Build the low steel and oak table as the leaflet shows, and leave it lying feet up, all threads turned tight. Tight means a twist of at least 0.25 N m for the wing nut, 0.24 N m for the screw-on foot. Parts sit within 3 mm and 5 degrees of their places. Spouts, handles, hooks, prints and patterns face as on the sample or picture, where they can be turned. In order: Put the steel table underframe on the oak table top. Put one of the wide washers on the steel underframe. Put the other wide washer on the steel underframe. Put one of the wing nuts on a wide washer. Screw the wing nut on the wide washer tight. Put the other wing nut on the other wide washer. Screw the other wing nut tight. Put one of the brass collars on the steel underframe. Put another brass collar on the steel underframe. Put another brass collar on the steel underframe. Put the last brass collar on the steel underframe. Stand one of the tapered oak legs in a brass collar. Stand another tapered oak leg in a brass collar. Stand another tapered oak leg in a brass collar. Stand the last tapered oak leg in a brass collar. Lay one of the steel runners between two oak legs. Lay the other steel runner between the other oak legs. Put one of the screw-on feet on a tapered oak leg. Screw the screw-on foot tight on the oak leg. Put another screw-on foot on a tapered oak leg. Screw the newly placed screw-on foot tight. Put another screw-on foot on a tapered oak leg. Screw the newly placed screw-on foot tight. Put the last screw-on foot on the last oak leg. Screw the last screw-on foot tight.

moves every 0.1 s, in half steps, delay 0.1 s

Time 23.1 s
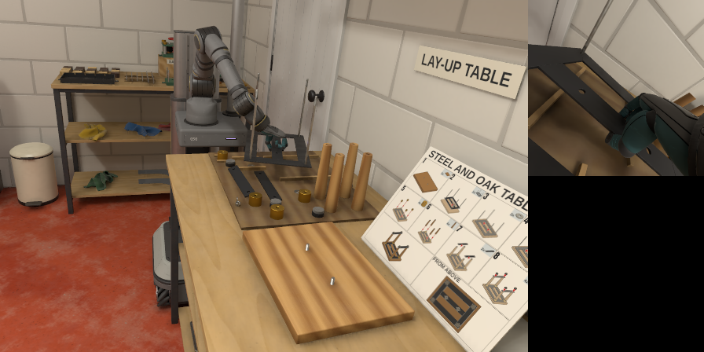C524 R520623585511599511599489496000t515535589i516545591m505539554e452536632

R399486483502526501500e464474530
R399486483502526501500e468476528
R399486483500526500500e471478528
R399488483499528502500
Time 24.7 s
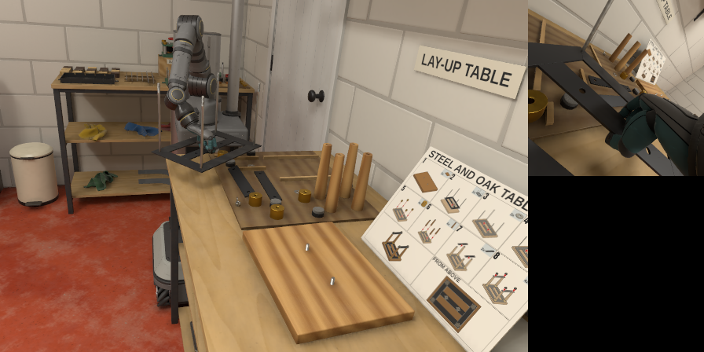C524 R463626573515599503580489441000t515535589i516545591m505539554e435529641

hold
hold
hold
hold
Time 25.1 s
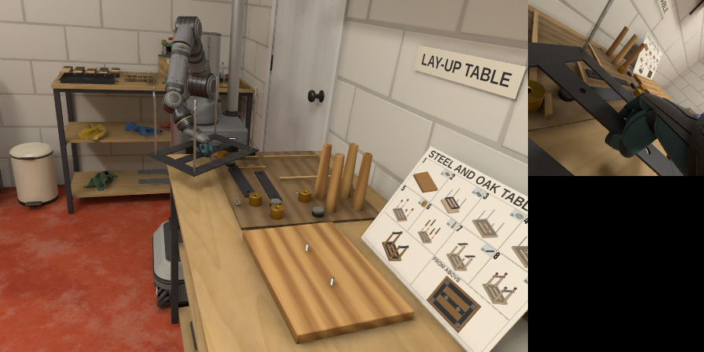C524 R461628572515599502579489439000t515535589i516545591m505539554e435530640

hold
hold
R502488501
hold
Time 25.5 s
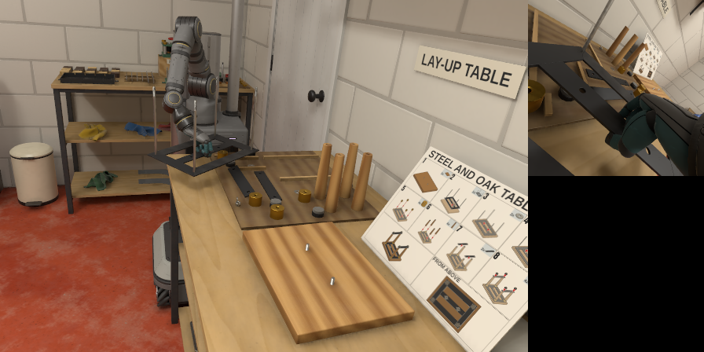C524 R461628572515599502579489439000t515535589i516545591m505539554e435530640

hold
B500498502
B499493507
B497485516
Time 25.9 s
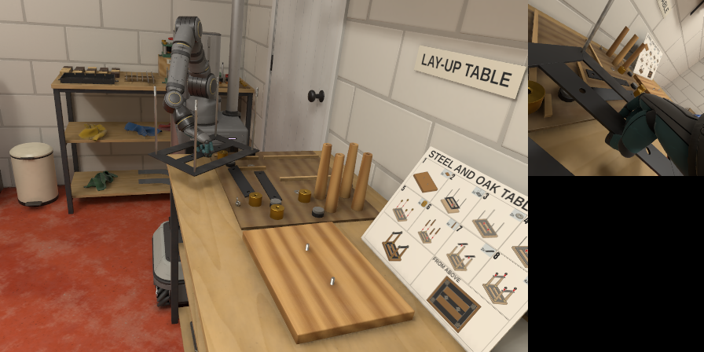C524 R462628572515599502579489440000t515535589i516545591m505539554e434530640

B495477525
B494469533
B494462540
B493454548
